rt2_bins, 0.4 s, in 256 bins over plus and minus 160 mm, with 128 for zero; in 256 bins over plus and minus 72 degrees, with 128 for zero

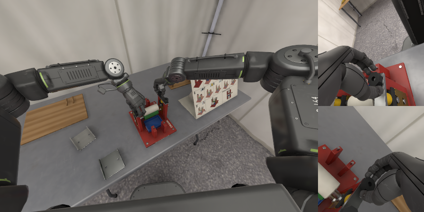R 559 -52 926, -2 -1 -100, 84 54 -2, 23, tips 12 21 104, 20 57 105, 4 56 105, -8 34 51, -18 33 46. L 439 67 928, 0 0 -100, 66 75 0, 30, tips 12 -18 104, 20 -61 105, 5 -61 105, -8 -34 55, -17 -33 50. Base. Camera 131 -7 1330, 64 -6 -77, -9 -100 0

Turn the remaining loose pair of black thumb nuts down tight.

0 128 127 129 129 128 208 187 128 132 128 128 126 128 129 127 128 127 128 131 128 127 131 128 128 128 128 128 128 158 128 128 128 128 128 128 128 128 128 128 128 128 128 128 128 128 128 128
